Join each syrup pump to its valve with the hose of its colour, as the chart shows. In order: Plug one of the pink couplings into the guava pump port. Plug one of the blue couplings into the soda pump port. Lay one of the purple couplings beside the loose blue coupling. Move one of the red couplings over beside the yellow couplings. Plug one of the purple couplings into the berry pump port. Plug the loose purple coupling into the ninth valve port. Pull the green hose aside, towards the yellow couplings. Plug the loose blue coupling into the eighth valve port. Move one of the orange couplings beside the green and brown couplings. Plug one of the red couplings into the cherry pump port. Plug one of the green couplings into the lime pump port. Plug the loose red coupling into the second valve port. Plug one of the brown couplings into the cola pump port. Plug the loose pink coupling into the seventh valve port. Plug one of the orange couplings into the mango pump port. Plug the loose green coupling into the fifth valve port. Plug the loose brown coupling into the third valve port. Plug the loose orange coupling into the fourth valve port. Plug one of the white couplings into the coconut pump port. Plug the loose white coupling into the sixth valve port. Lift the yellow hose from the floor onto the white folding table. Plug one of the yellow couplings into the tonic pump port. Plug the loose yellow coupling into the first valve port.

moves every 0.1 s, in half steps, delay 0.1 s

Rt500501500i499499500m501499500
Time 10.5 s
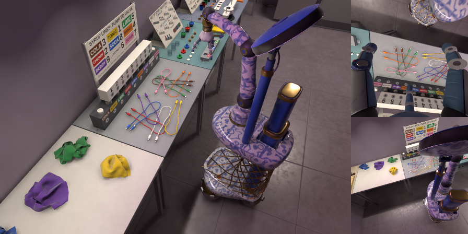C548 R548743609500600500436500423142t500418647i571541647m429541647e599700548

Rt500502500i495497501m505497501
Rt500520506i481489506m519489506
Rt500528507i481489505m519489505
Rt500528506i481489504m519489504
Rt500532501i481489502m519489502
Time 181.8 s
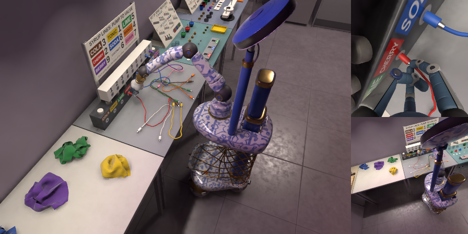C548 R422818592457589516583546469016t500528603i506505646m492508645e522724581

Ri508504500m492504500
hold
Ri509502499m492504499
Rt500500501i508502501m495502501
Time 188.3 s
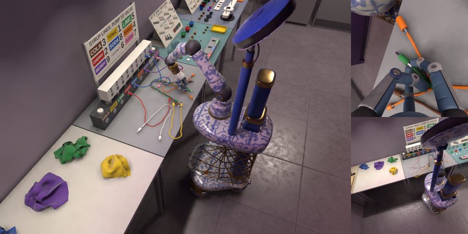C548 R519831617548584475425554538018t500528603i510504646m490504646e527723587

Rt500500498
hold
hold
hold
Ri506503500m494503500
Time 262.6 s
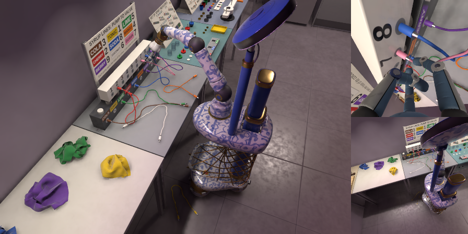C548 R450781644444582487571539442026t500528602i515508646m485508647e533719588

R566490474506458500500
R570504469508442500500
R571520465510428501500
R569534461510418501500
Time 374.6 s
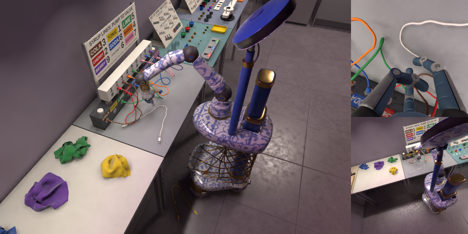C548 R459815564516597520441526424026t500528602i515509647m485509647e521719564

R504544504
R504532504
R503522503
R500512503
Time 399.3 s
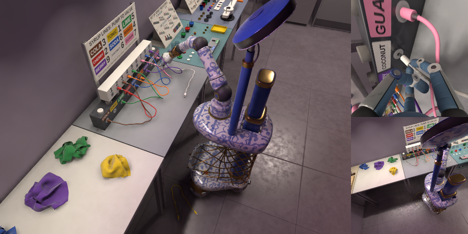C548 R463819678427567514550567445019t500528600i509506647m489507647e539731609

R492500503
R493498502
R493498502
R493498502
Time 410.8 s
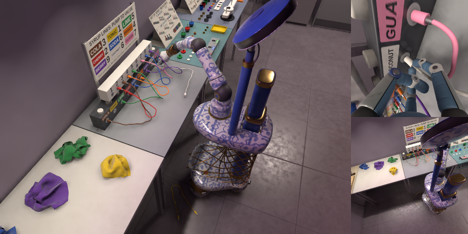C548 R459817680427567514551566445022t500528600i510509647m491511647e536734609

Ri492501497m508499497
hold
R500500500
Rt500500499
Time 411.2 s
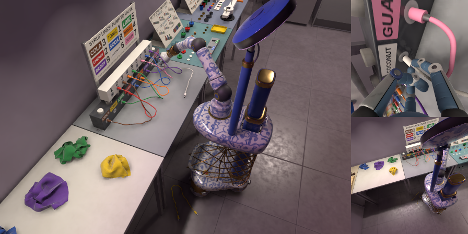C548 R459818679427567514550567445021t500528602i510508647m491510647e537733609

hold
hold
R503502500
hold
hold
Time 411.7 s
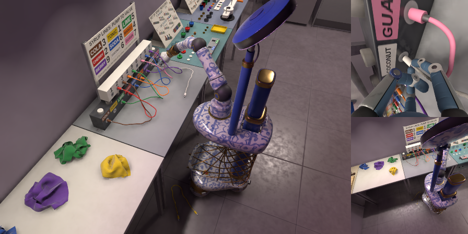C548 R459818679427567514550567445021t500528601i510508647m490510647e537733609

hold
hold
R493496504
R488492508
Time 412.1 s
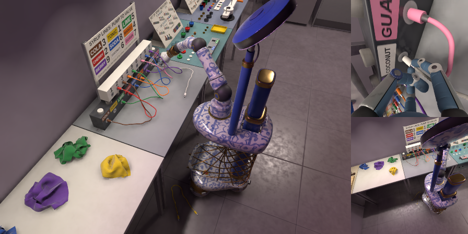C548 R459818680427567514550567445021t500528601i510508647m490511647e537733609

R487492505
Rm507496497
Ri491497496m507494496
Rt500500501i491496496
hold
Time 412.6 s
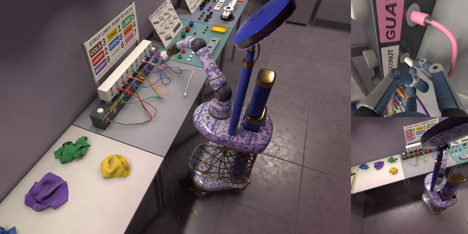C548 R459817680427567514551566445025t500528601i511511648m491514647e537734609

Rm507494497
hold
R485500502
R477498504
R473496505
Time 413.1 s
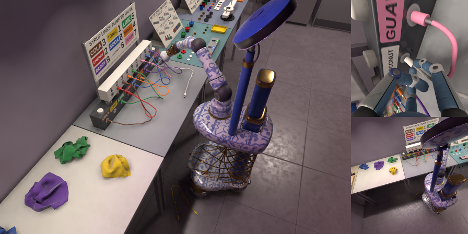C548 R459817680427567514551566445025t500528602i511511648m491515647e536734609

R473496508
R475498507
hold
hold
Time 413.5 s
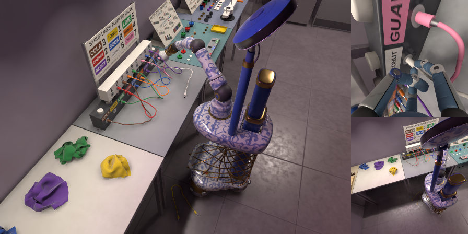C548 R457816681428568514551566445028t500528602i511515648m492518647e535735609

R483500503
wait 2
R494504497
R504506493
R511508491
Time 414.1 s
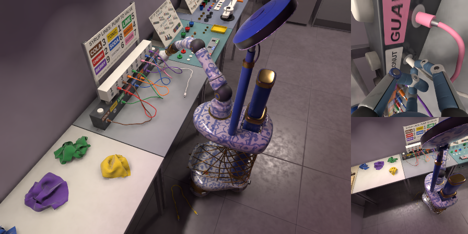C548 R457816681428568514551566445027t500528602i511514648m492517647e535735609

R514506491i491497496m507496497
R511504491i492501497m507499497
Ri492503498m506502498
Ri491502497m505503498
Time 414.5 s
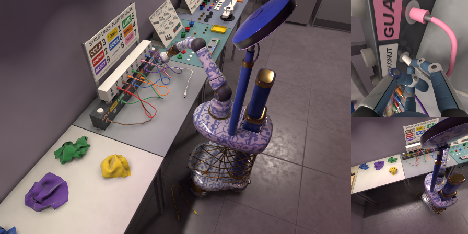C548 R459818679427567515550567445019t500528602i510507647m492509646e537733609

Rt500500499i491501497
Ri504502500m496502500
Rt500500499i508504500m494504500
Ri508505500m492505500
Ri507505500m496502500
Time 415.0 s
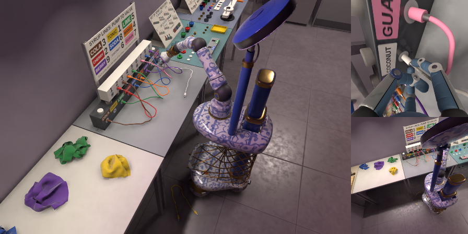C548 R459818679427567514550567445023t500528601i512507647m489511646e537733609

Rt500500501i501501500m499498500
Ri498499500m501496500
Rt500500501i497498500
Ri498498500m500498500
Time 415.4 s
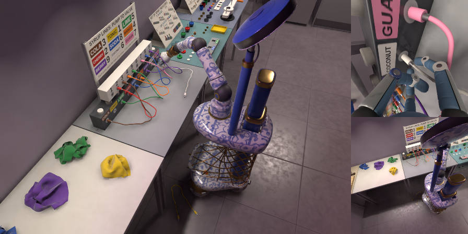C548 R459818679427567514550567445029t500528602i517511647m485511646e537733609

hold
hold
Rm500499500
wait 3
R503492500
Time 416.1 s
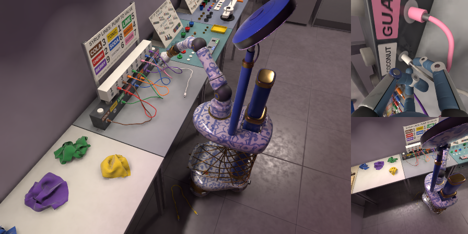C548 R459818679427567514550567445026t500528602i515509647m485509646e537733609

R508484500
R521472498
R532460492500496500500
R543442483500490500500
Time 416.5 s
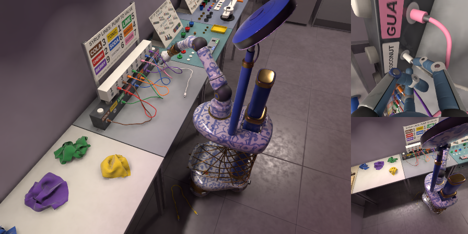C548 R462814679427567514550567445026t500528602i515509647m485508646e540729607

R550426473501482499500
R555416461504470496500
R558414453504458493500
R557432441507446493500
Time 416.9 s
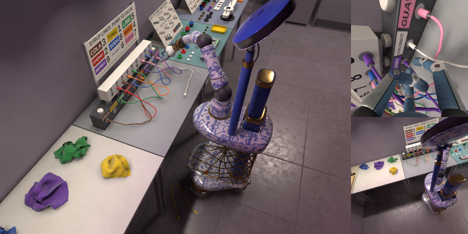C548 R471800673426567507557567453026t500528602i515509647m486508646e546721602

R554458433507436493500
R557494427508428494500
R558526423511422494500
R559556419513418495500
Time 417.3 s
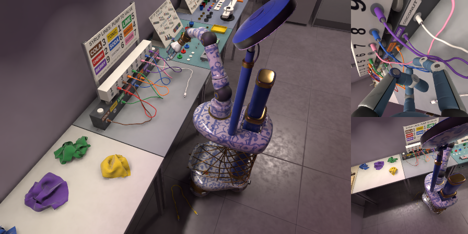C548 R483791659432571481574566486026t500528602i515509647m485508646e551717599

R561572414513418498500
R565572413513416501500
R568564410514414502500
R568550410513414504500
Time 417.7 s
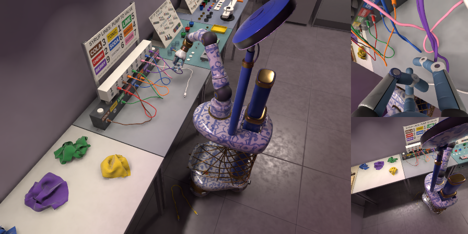C548 R499806639455576453565564542026t500528602i515509647m485508646e552718601

R568538410512416505500
R561532417510424507500
R551532430509436505500
R538536445504452504500
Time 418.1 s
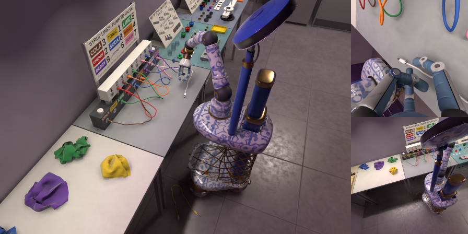C548 R511814622478579443533561572026t500528602i515509647m485508646e552716598

R525538461503468503500
R512536476501482501500
R504530487
R500522494
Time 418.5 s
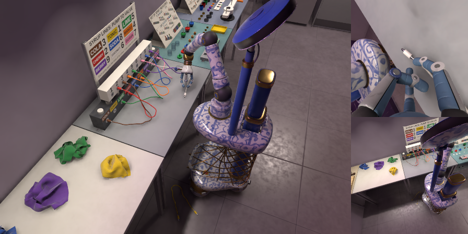C548 R517821613490581442513559580026t500528602i515509647m485508646e551716597

R500514497
hold
hold
hold
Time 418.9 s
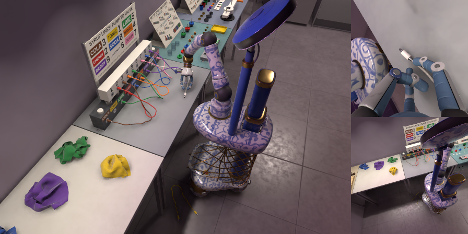C548 R517825612491581442512559580026t500528602i515509647m485508646e550717598

R500504494500498500500
R498508490500496500500
R497514483500496500500
R497520483501496499500
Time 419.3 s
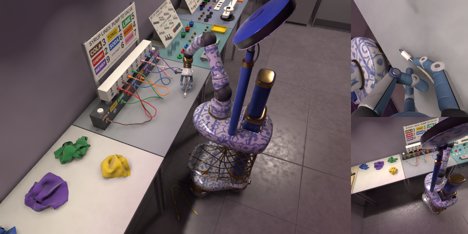C548 R517826611492581441511559580026t500528602i515509647m485508646e550717598

R498522487
R498520490500498500500
R500514494
R500510497
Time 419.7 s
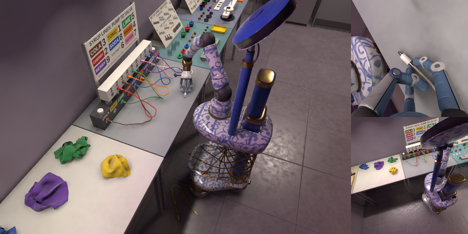C548 R517830609493581442510559580026t500528602i515509647m485508646e548718599

hold
Ri501503501m499502501
Ri502505501m498504502
Ri503507502m497505503
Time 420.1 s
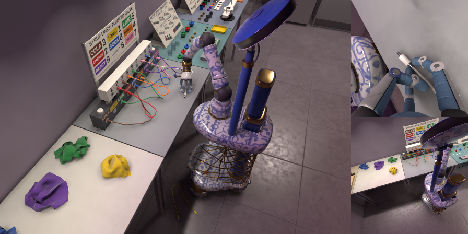C548 R517831608493581442509559580024t500528602i514507646m486507646e548718600

Ri491499500m509497500
Ri486495495m513495496
Rm511496496
Ri492499497m508499497
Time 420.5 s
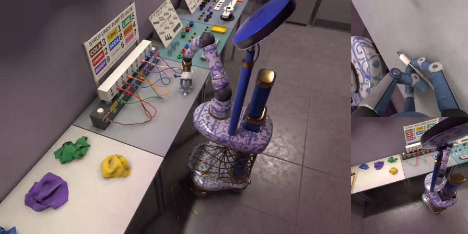C548 R517831608493581442509559580019t500528602i510506646m490505646e548719600

Ri493501497m508501497
hold
Rt500500499
hold
